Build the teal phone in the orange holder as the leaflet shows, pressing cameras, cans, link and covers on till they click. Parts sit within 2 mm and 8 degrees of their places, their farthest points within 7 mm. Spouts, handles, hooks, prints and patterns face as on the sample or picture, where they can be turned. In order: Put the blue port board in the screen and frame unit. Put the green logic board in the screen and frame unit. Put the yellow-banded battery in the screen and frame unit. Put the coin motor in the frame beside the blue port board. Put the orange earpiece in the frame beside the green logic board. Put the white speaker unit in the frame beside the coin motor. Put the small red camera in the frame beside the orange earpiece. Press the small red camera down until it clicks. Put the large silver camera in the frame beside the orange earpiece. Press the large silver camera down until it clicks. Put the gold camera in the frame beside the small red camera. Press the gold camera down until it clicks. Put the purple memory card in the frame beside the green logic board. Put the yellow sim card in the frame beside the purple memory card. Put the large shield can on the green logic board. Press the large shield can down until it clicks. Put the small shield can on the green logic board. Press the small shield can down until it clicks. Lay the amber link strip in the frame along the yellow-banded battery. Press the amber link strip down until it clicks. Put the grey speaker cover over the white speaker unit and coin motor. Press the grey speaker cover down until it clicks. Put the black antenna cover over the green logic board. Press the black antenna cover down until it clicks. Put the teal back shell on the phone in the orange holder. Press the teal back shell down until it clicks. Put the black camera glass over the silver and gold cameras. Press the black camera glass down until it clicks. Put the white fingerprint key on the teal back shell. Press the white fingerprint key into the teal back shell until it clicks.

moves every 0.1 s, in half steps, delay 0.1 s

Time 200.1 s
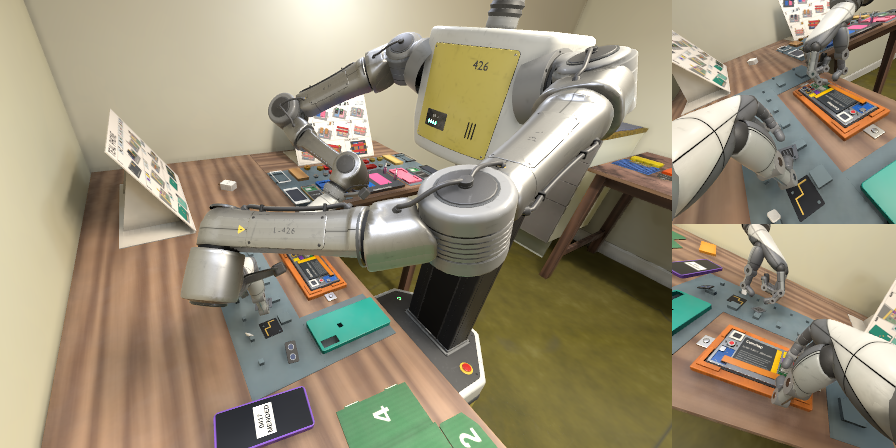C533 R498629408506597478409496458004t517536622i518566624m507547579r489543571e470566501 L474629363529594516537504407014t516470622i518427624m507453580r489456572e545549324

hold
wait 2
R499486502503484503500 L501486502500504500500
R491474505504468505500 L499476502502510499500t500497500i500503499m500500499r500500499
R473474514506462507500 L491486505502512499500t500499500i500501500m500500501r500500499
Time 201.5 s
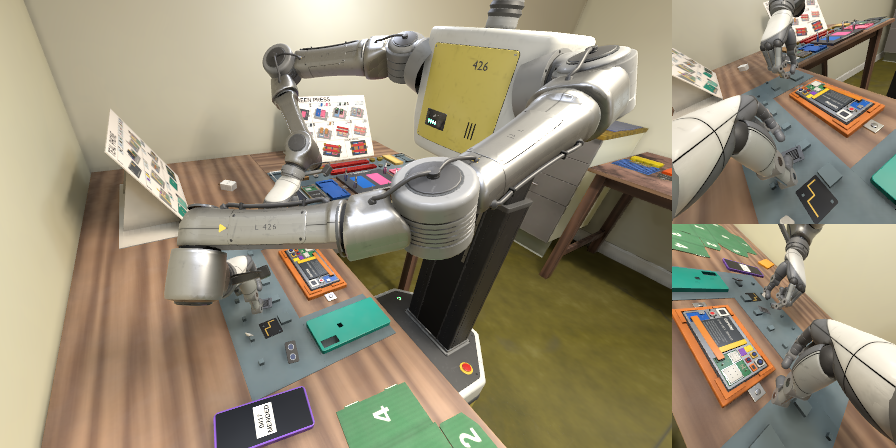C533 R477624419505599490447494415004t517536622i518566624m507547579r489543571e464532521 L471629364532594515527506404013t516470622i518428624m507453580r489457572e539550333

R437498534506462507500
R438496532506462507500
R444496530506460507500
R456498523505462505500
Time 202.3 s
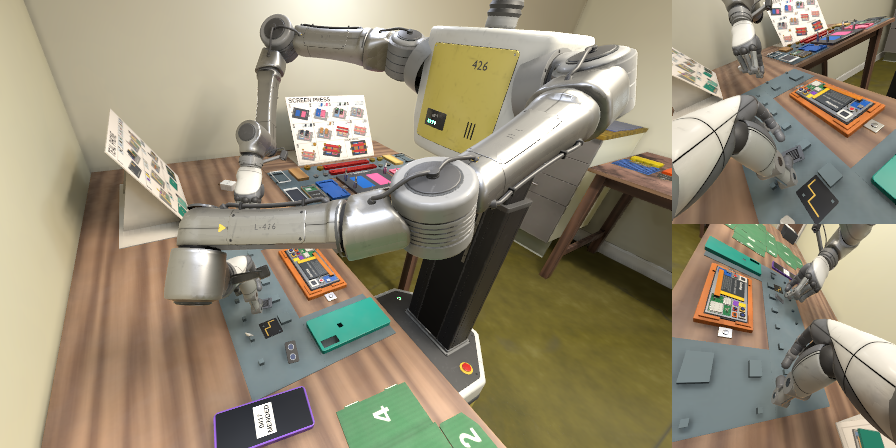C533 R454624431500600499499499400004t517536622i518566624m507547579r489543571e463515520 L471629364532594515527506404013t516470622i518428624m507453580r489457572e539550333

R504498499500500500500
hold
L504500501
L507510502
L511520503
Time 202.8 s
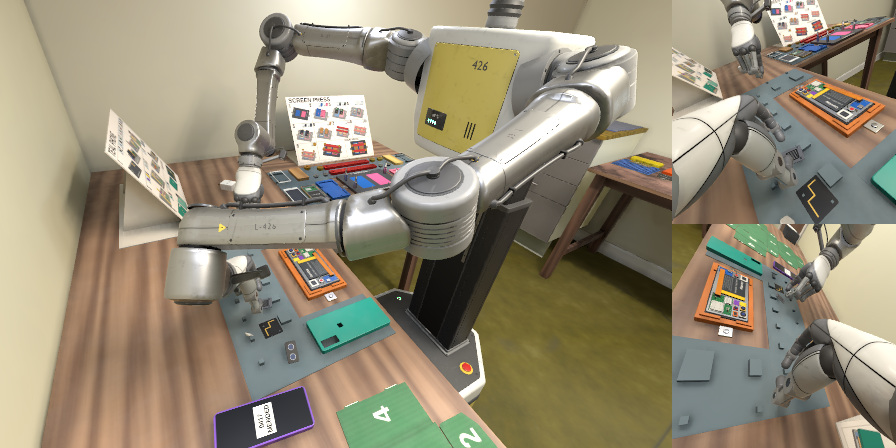C533 R454624431500600500500500400004t517536622i518566624m507547579r489543571e462515519 L471629364532594515527506404013t516470622i518428624m507453580r489457572e539550333

L513522503
L511518501
L509514502501500502500
L507508502
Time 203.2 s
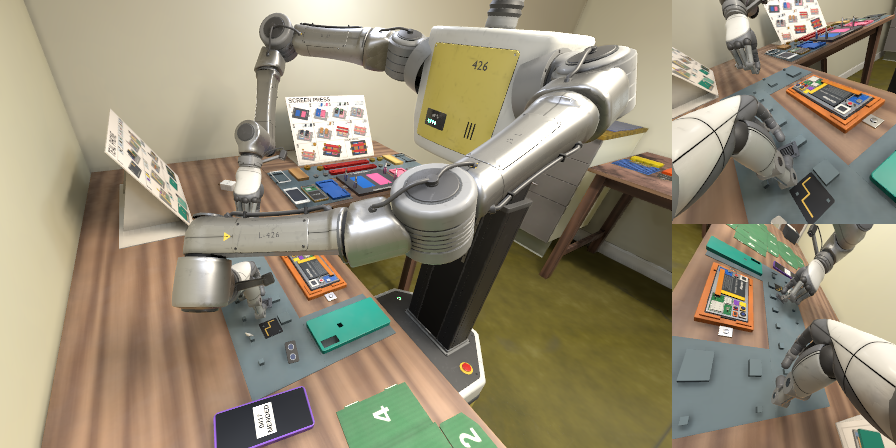C533 R454624431500600500500500400004t517536622i518566624m507547579r489543571e462515519 L473634365532594515527506404013t516470622i518428624m507453580r489457572e539553333

L506502500
hold
L504498501
hold
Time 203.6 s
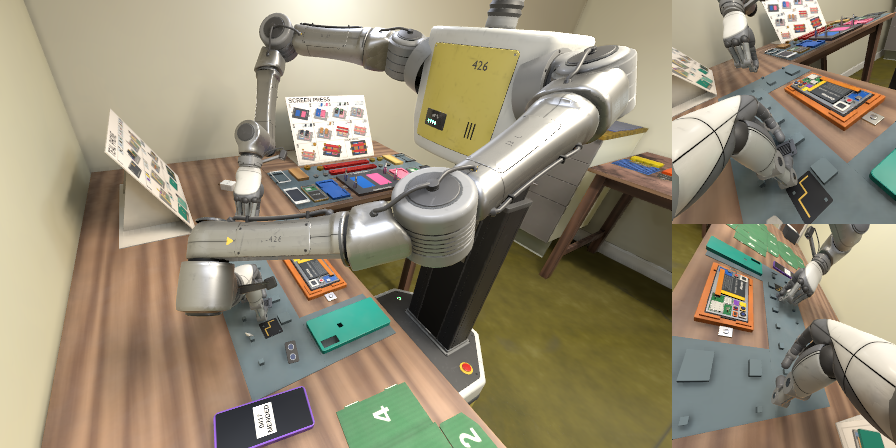C533 R454624431500600500500500400004t517536622i518566624m507547579r489543571e462515519 L473635365531594515527506404013t516470622i518428624m507453580r489457572e540554333

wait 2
Lt500497500i500504500
Lt501496500i501505500
Lt501496500i501505500
Lt501496500i501505500
Lt500499500i500502499m500500499r500500499
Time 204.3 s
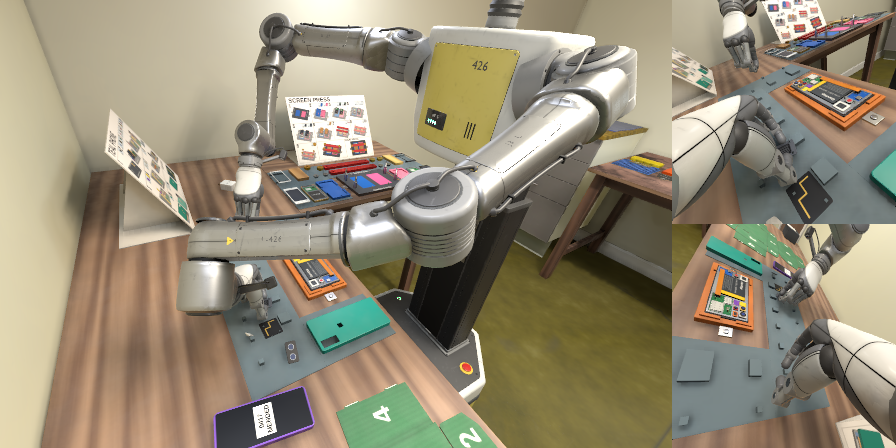C533 R454624431500600500500500400004t517536622i518566624m507547579r489543571e462515519 L473635365531594515527506404008t517467622i518432624m507453580r489457572e540554333

Lm500500498r500500498
Lm500500497r500500497
Lm500500497r500500497
hold
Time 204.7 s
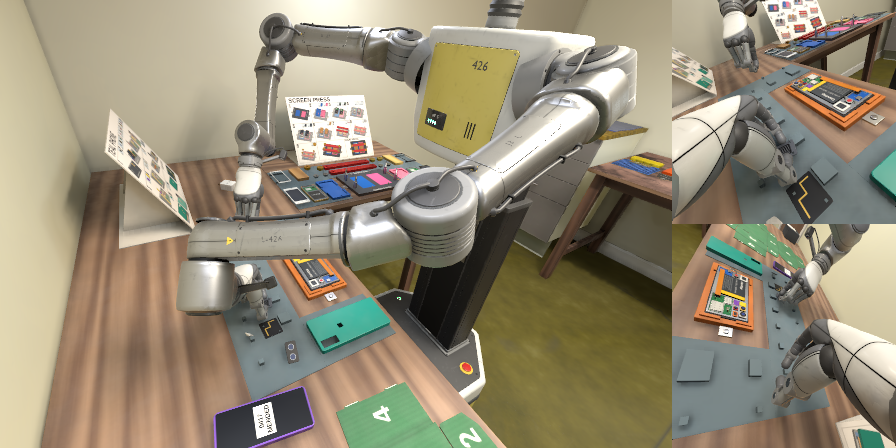C533 R454624431500600500500500400004t517536622i518566624m507547579r489543571e462515519 L473635365531594515527506404008t517467622i518432624m507453579r489456570e540554333

hold
L502490499
L502480499
L506468500499496502500
L514464504495490505500e526474451
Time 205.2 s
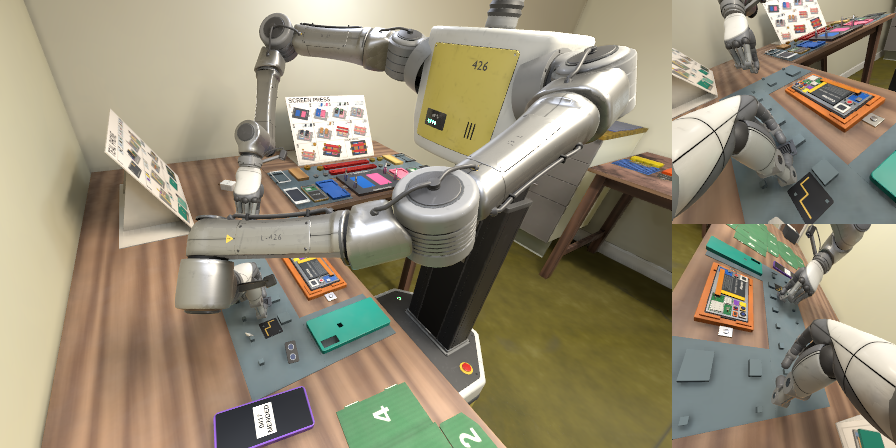C533 R454624431500600500500500400004t517536622i518566624m507547579r489543571e462515519 L473634365531594515527506404008t517467622i518432624m507453577r489456568e540553333

L538468518494484508500e552468425
L565478534493480510500e569468414
L585488545491478511500
L589494550491476513500
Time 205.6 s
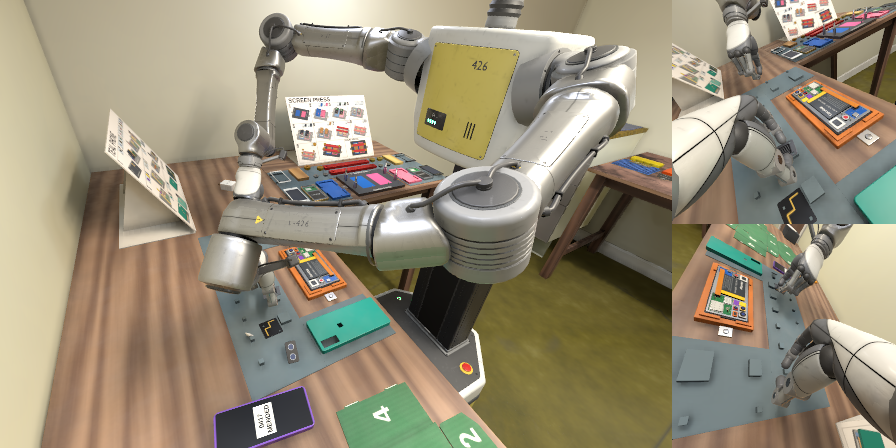C533 R454624431500600500500500400004t517536622i518566624m507547579r489543571e462515519 L479628369525596513536503407008t517467622i518432624m507453577r489456568e551547317

L586498549493476512500
L579500544495478512500
L562502537496482509500e529480477
L542506525497488505500
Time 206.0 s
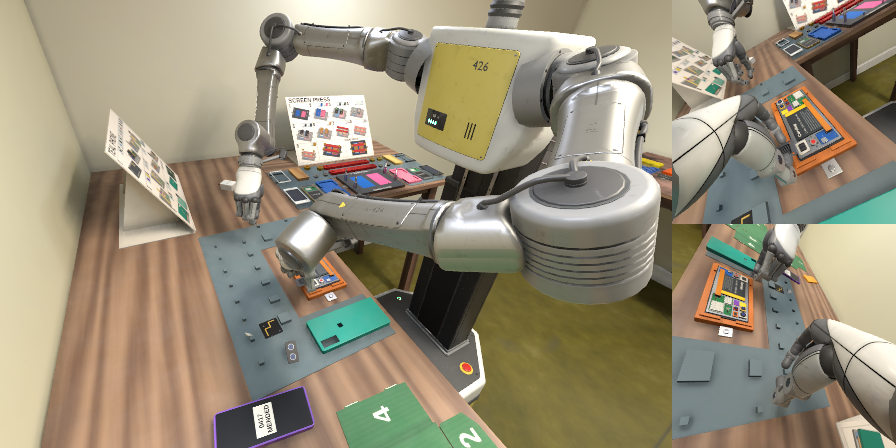C533 R454624431500600500500500400004t517536622i518566624m507547579r489543571e462515519 L496628378514599509551501414008t517467622i518432624m507453577r489456568e564539306

L525510514499492502500
L512512507501496502500
L505506503501498502500
hold
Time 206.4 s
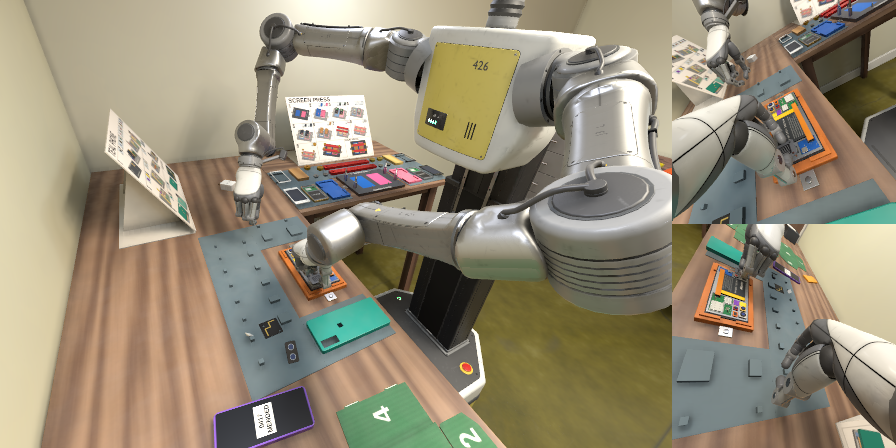C533 R454624431500600500500500400004t517536622i518566624m507547579r489543571e462515519 L502629382511599509556501417008t517467622i518432624m507453577r489456568e567540304

L502500499
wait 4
L502500499
hold
hold
hold
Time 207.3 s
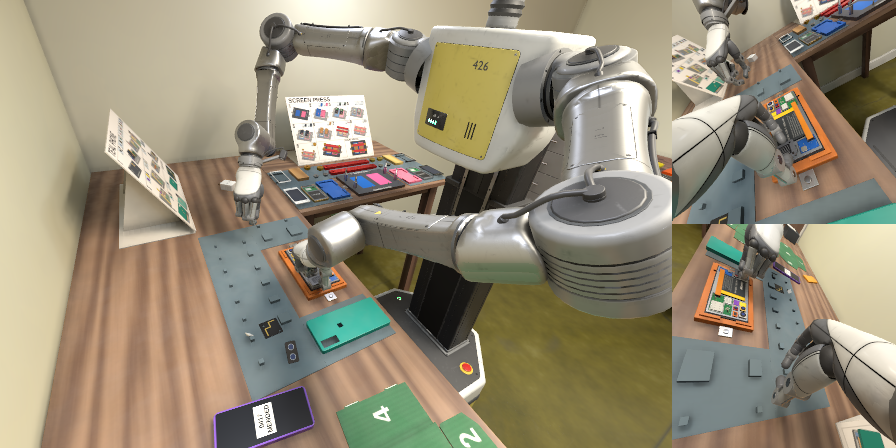C533 R454624431500600500500500400004t517536622i518566624m507547579r489543571e462515519 L502630382511599509556501417008t517467622i518432624m507453577r489456568e567541304

L502502501500504500500
L503504503500508500500
L503506503
L502506501500504500500
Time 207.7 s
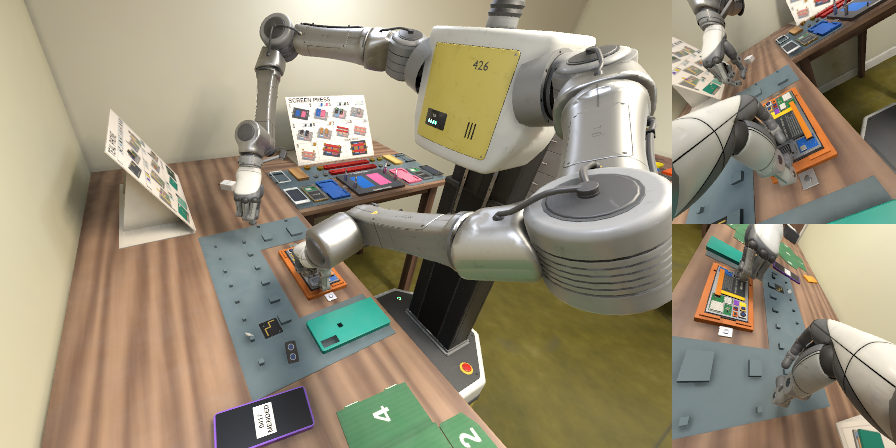C533 R454624431500600500500500400004t517536622i518566624m507547579r489543571e462515519 L502631382511599509554501416008t517467622i518432624m507453577r489456568e566540304

hold
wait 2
Li500501500
Lt500499500i500500501
Lt500501500i500499500
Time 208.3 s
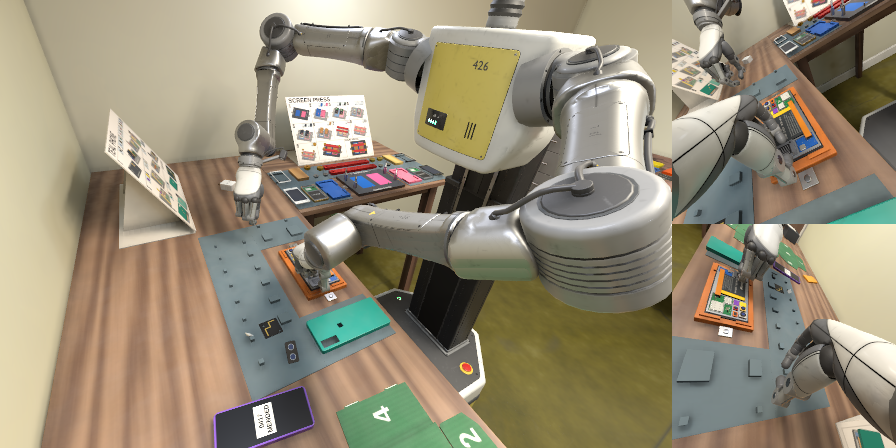C533 R454624431500600500500500400004t517536622i518566624m507547579r489543571e462515519 L502632382511599509553501415008t517467622i518432624m507453577r489456568e566540305

hold
Lt500502500i500498500
Lt500502500i500498500
hold
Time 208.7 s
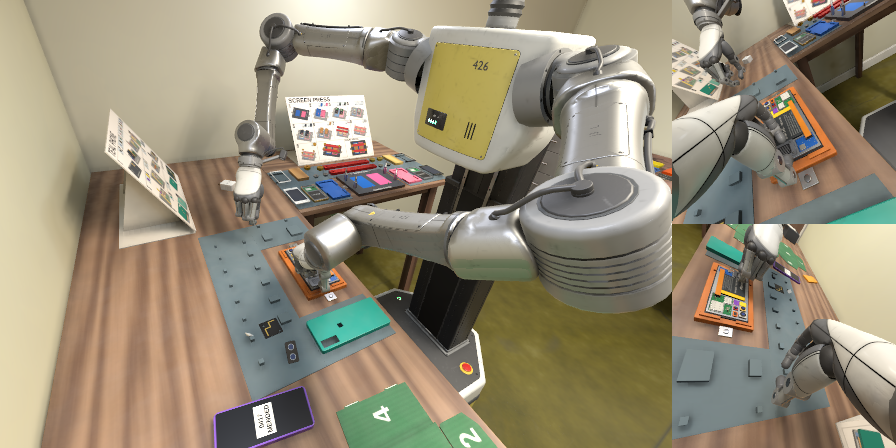C533 R454624431500600500500500400004t517536622i518566624m507547579r489543571e462515519 L502632382511599509553501415010t517468622i518431624m507453577r489456568e566540305

Li500498500
L502496501
L502490501
L502484501m500500501r500500501
L502480499i499500500m500500502r500500502
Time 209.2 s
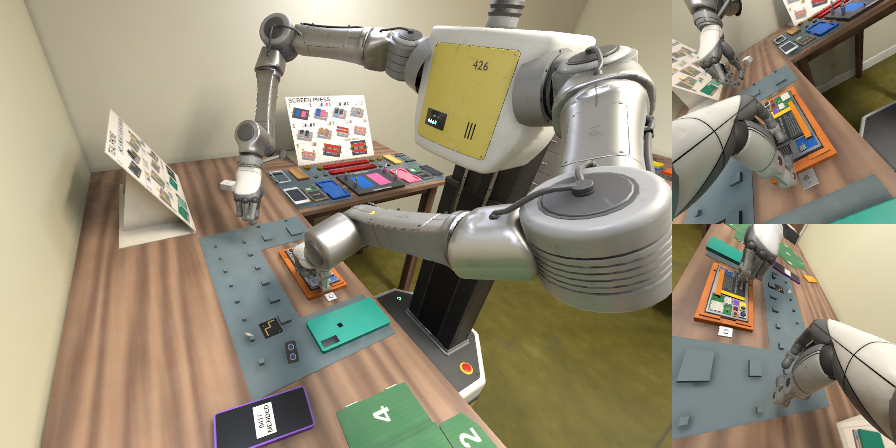C533 R454624431500600500500500400004t517536622i518566624m507547579r489543571e462515519 L502631382511599509553501415012t516469622i518429624m507453577r489456568e566540305

L502484499m500500503
L502490501r500500502
hold
Lr500500501
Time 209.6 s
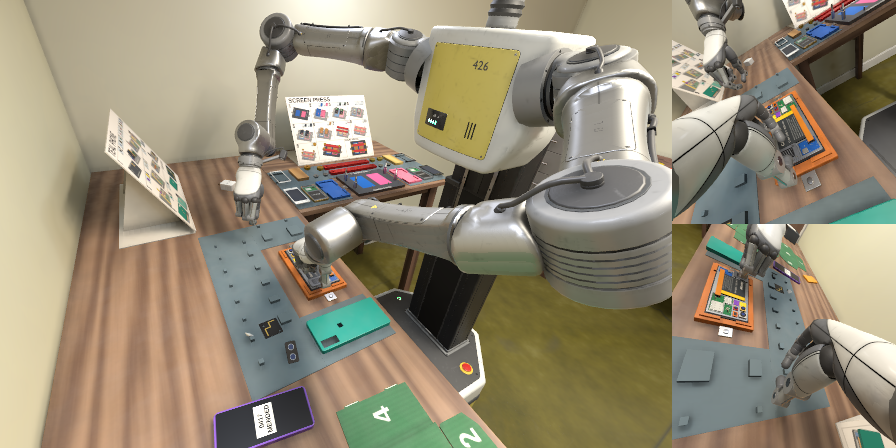C533 R454624431500600500500500400004t517536622i518566624m507547579r489543571e462515519 L501628382511599508553501415012t516470622i518429624m507454579r489457570e566538304

hold
L502500499t501496500i501503500m500499501
L501502498t501495500i501505500
L501504498498500501500t501495500
Lt501495500i500505500
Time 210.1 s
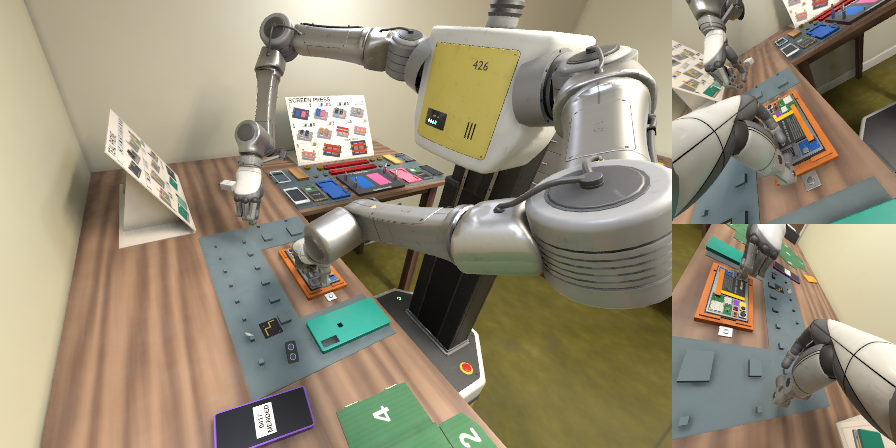C533 R454624431500600500500500400004t517536622i518566624m507547579r489543571e462515519 L501629382511599508553501415007t517466622i519432624m507453580r489457571e566538304

L500502500t501495500i500505500
L499502498t501495500i500505500
L499504498t501495500i501505500
Lt501495500i501505500
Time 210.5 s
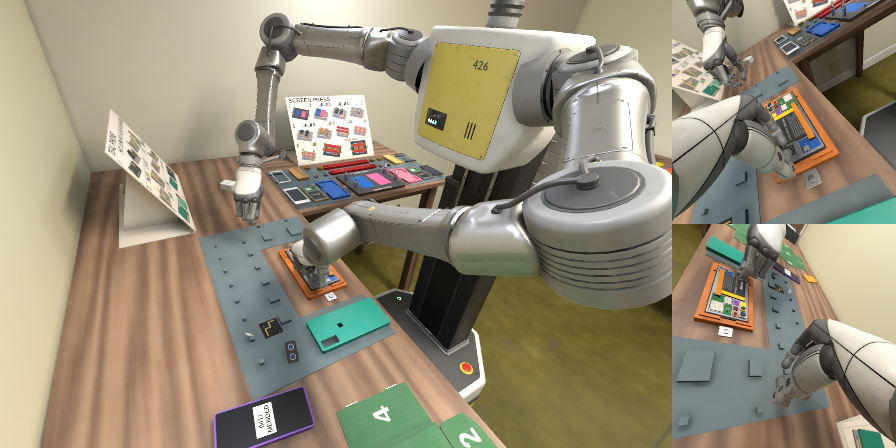C533 R454624431500600500500500400004t517536622i518566624m507547579r489543571e462515519 L501630382511599508553501415000t518460622i519437624m507453580r489457571e565539304

L502504499t501495500i501505500
L502506499i500505500
L502508499t500497499i500503498m500500499
L502508499t501493497i501507496m500500497r500500498
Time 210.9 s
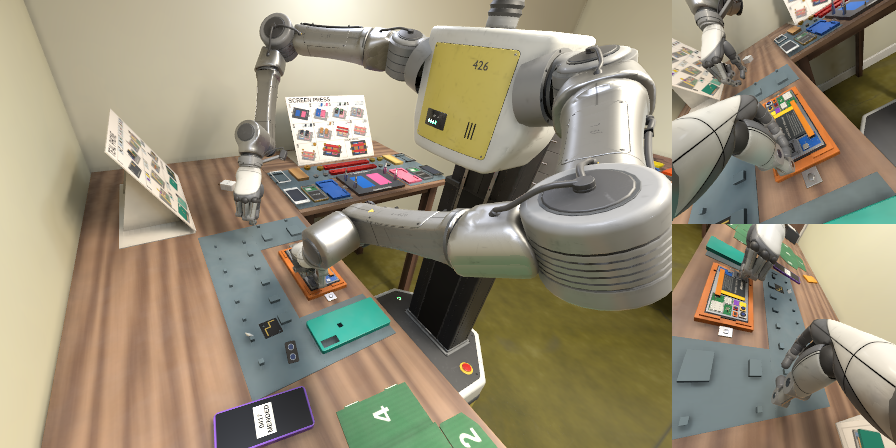C533 R454624431500600500500500400004t517536622i518566624m507547579r489543571e462515519 L501631381511599508553501415000t519456623i519442625m507453580r489457571e565539305

L502510501t501496498i501504498m500500496r500500497
L504510501t501495499i501505499r500500497
L506514498498500499500t501492497i501507497m500500497r500500497
L506518498t501489497i501509496m500500497r500500497
